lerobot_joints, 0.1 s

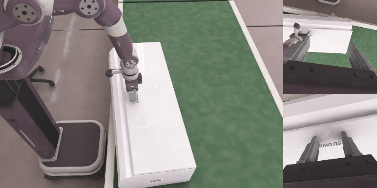R joints -13 66 16 83 0 15 6, 467 -98 207, 1 0 -100, -12 99 0, 56. L joints -23 8 2 124 0 46 23, 344 73 548, 0 0 -100, 0 100 0, 94. Torso joints 955. Camera 504 -725 1027, 0 60 -80, 100 -2 -1
{"right_j1.pos": -12.6, "right_j2.pos": 65.5, "right_j3.pos": 15.9, "right_j4.pos": 83.1, "right_j5.pos": -0.4, "right_j6.pos": 14.7, "right_j7.pos": 6.0, "right_grip.pos": 60, "left_j1.pos": -22.5, "left_j2.pos": 8.4, "left_j3.pos": 1.7, "left_j4.pos": 123.9, "left_j5.pos": -0.1, "left_j6.pos": 46.0, "left_j7.pos": 22.6, "left_grip.pos": 100, "t1.pos": 955.0}

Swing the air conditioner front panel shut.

{"right_j1.pos": -12.5, "right_j2.pos": 68.5, "right_j3.pos": 15.6, "right_j4.pos": 80.4, "right_j5.pos": 0.4, "right_j6.pos": 15.5, "right_j7.pos": 5.1, "right_grip.pos": 60, "left_j1.pos": -22.5, "left_j2.pos": 8.4, "left_j3.pos": 1.7, "left_j4.pos": 123.9, "left_j5.pos": -0.1, "left_j6.pos": 46.0, "left_j7.pos": 22.6, "left_grip.pos": 100, "t1.pos": 955.0}
